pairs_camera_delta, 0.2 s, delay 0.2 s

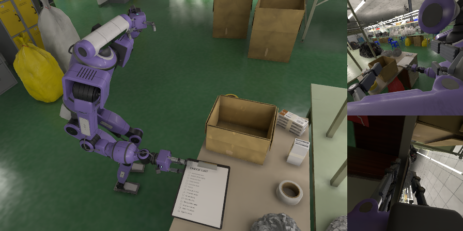R 78 261 1189, 96 14 -26, -8 -72 -69, 36. L -174 -468 1269, 27 70 -66, -96 21 -17, 128. Camera 1017, -7 -72 -69

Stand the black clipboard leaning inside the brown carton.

R: position x=+1 y=+0 z=-1 rotation rx=+0.0 ry=-0.1 rz=+0.1 grip=-35 | L: position x=+0 y=+0 z=+0
